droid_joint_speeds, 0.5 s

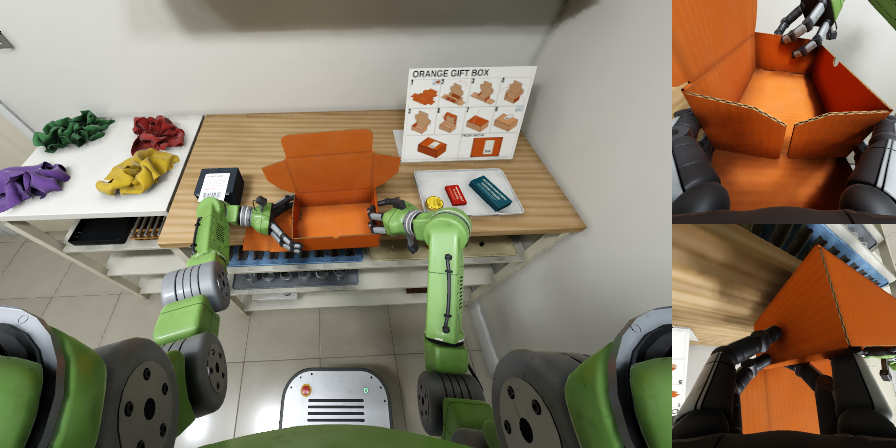R joints 4 -20 35 105 57 -93 -95, 544 -112 971, 64 42 -64, -56 83 0, 9, tips 19 -10 144, 18 15 145, -18 2 144, -18 -24 146. L joints 17 16 37 20 119 -128 26, 550 97 918, 1 -98 -21, -100 -1 0, 126, tips 18 91 135, 18 -86 138, -18 -86 138, -18 88 137. Torso joints 738. Base. Head 0 56. Camera 104 1 1572, 56 0 -83, 0 -100 0

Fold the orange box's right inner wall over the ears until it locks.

[0.01, -0.02, -0.08, -0.01, -0.12, 0.19, -0.06, 1.00, 0.000, 0.000, 0.000, 0.000, 0.000, 0.000, 0.000, 0.000, 0.000, 0.000, 0.000, 0.000, 0.00, 0.00, 0.00, 0.00, 0.00, 0.00, 0.00, 0.00, 0.000, 0.000, 0.000, 0.000, -0.002, -0.001, 0.000, 0.000, 0.000, 0.000, 0.000, 0.000, 0.000, 0.000, 0.000, 0.000, 0.00, 0.00]
